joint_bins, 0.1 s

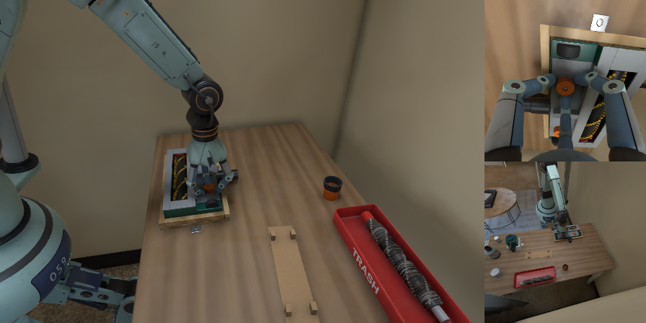R joints -18 18 115 -6 37 -142, 390 136 54, -1 0 -100, -96 27 1, 36, tips 0 -25 146, 23 13 146, -22 14 147. Torso joints 146. Base. Camera 455 -423 517, 3 82 -57, 100 -4 -1

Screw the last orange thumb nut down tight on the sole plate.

128 128 128 128 128 129 48 128 128 128 128 128 128 128 128 128 128 128 128 128
